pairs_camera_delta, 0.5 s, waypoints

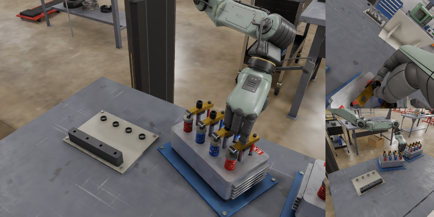R 208 68 740, -2 80 59, -59 47 -66, 2, tips 14 41 149, 25 70 150, 8 54 83, -13 51 74. Base. Camera 703, -1 -79 -61

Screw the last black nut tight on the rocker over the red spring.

position x=+0 y=+0 z=-1 grip=+8 thumb thumb_x=+7 thumb_y=-6 thumb_z=-1 index index_x=-4 index_y=+6 index_z=-1 middle middle_x=+0 middle_y=+0 middle_z=+0 ring ring_x=+0 ring_y=+0 ring_z=-1 | base forward=+0 left=+0 turn_left=+0.0
